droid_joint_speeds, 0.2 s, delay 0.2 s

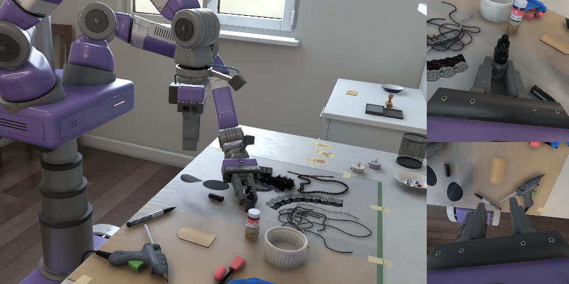R joints -32 46 -47 94 16 50 149, 502 -187 235, 0 0 -100, 30 -95 0, 40. L joints 30 88 25 76 74 27 14, 587 7 19, 49 -79 -37, -85 -53 0, 24. Torso joints 262. Camera 803 -905 549, -31 87 -38, 93 35 6

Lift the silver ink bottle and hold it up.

[0.00, -0.01, 0.00, 0.01, 0.00, 0.00, 0.00, 0.57, -0.03, -0.24, 0.05, 0.28, 0.11, -0.26, -0.02, 0.89, 0.000]
